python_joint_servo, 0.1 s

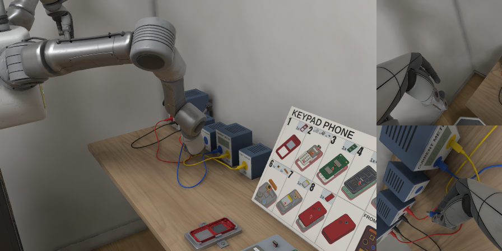R joints 86 68 -121 114 128 -5 101, 572 -204 77, 8 97 -25, 29 -26 -92, 0, tips 17 40 135, 18 57 136, 7 48 68, -11 46 60. L joints 136 53 -86 135 -54 102 -9, 288 128 432, 5 -6 -100, -35 -93 4, 10, tips 17 -32 122, 18 -69 123, 7 -47 80, -11 -43 71. Torso joints 762. Base. Camera 4 -1395 670, 40 83 -38, 88 -46 -8
right.servo_j([1.497, 1.188, -2.114, 1.989, 2.239, -0.085, 1.765])
right.gripper.move(0.000)
right.move_thumb(0.017, 0.040, 0.135)
right.move_index(0.018, 0.057, 0.136)
right.move_middle(0.007, 0.048, 0.068)
right.move_ring(-0.011, 0.046, 0.060)
left.servo_j([2.374, 0.923, -1.496, 2.363, -0.948, 1.772, -0.150])
left.gripper.move(0.010)
left.move_thumb(0.017, -0.032, 0.122)
left.move_index(0.018, -0.069, 0.123)
left.move_middle(0.007, -0.047, 0.080)
left.move_ring(-0.011, -0.043, 0.071)
torso.move(0.762)
base.move(0.000, 0.000, 0.000)

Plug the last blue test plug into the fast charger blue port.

right.servo_j([1.537, 1.131, -2.182, 1.977, 2.335, -0.003, 1.872])
right.move_thumb(0.018, 0.063, 0.126)
right.move_index(0.023, 0.033, 0.124)
right.move_middle(0.007, 0.047, 0.068)
left.move_thumb(0.017, -0.032, 0.123)
